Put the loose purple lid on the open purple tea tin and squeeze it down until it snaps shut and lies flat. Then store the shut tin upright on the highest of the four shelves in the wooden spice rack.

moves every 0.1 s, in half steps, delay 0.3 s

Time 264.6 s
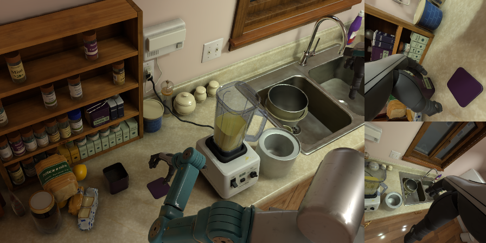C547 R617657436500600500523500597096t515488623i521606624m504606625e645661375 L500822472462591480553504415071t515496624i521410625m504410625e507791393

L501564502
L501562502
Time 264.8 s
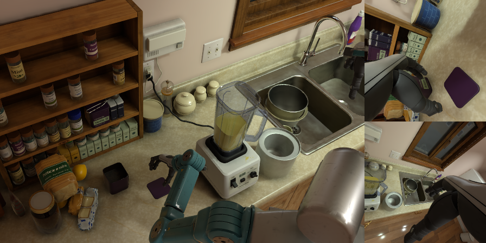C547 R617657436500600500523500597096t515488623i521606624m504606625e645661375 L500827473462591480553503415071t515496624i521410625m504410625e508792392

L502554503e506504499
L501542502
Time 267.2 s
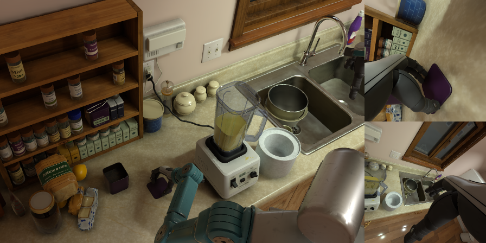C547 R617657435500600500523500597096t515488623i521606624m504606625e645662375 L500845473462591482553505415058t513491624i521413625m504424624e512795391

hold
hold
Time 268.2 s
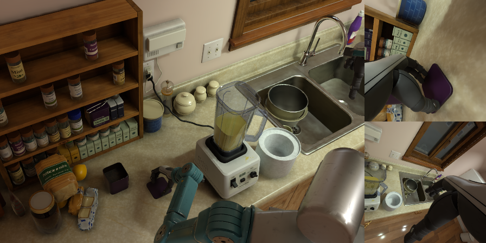C547 R617657436500600500523500597096t515488623i521606624m504606625e645662375 L500842473462591482552505415057t513490624i522412625m504424624e511794391

L466416502
L445426503
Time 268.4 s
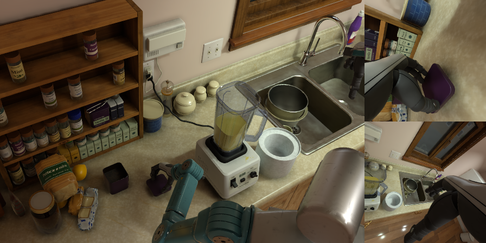C547 R617657435500600500523500597096t515488623i521606624m504606625e645662375 L499834473462591482552505415057t513490624i522412625m504424624e509793391

L431440503
L420458504
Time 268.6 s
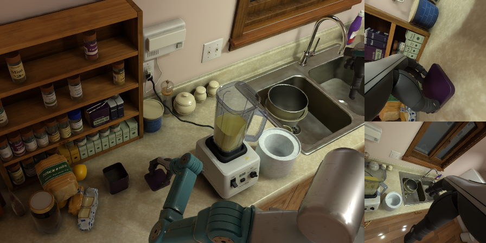C547 R617657436500600500523500597096t515488623i521606624m504606625e645662375 L496825473462591482552505415057t513490624i522412625m504424624e506791392

L413470504e457468496
L409482505
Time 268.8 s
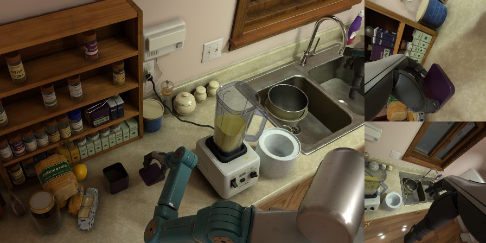C547 R617657436500600500523500597096t515488623i521606624m504606625e645662375 L488818474462591482552505415057t513490624i522412625m504424624e501788392

L407492506
L409502505
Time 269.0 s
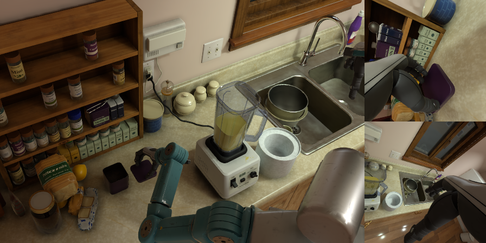C547 R617657436500600500523500597096t515488623i521606624m504606625e645661375 L479815474462591481552504415057t513490624i522412625m504424624e497785392

L415508503
L438514503
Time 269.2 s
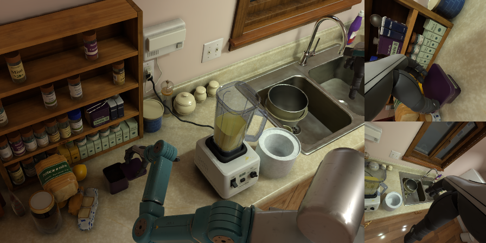C547 R617657436500600500523500597096t515488623i521606624m504606625e645661375 L469814475462591481552504415057t513490624i522412625m504424624e493782391

L462516503
L484510501
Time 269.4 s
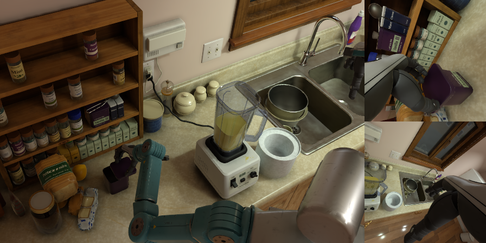C547 R617657436500600500523500597096t515488623i521606624m504606625e645661375 L459814475462591481552504415057t513490624i522412625m504424624e491780391

L496502500
hold
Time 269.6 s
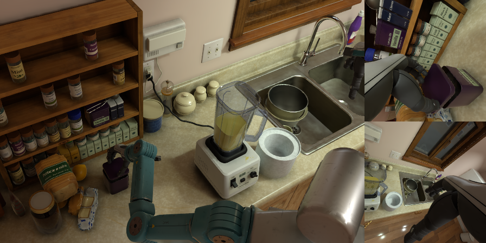C547 R617657436500600500523500597096t515488623i521606624m504606625e645661375 L455816475462591481552504415057t513490624i522412625m504424624e491779391

hold
L504514502501498497500
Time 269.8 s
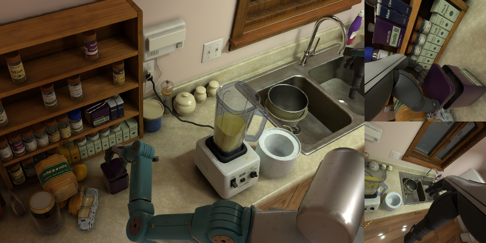C547 R617657436500600500523500597096t515488623i521606624m504606625e645661375 L454817476462591481552504415057t513490624i522412625m504424624e491779391

L507526503501498494500
L507526503
L504522502
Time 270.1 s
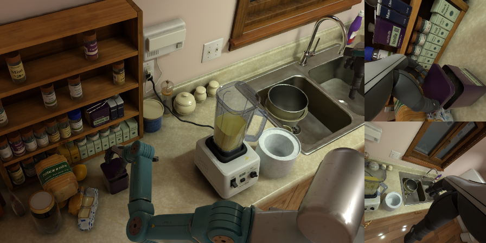C547 R617657436500600500523500597096t515488623i521606624m504606625e645661375 L454817476462591482553505415057t513490624i522412625m504424624e491779391

L501520502
L500518500
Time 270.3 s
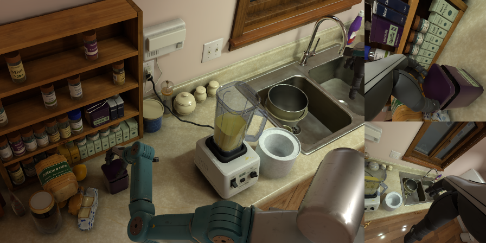C547 R617657436500600500523500597096t515488623i521606624m504606625e645661375 L455820476464592481553504415057t513490624i522412625m504424624e492780392

L501518502
L503520501
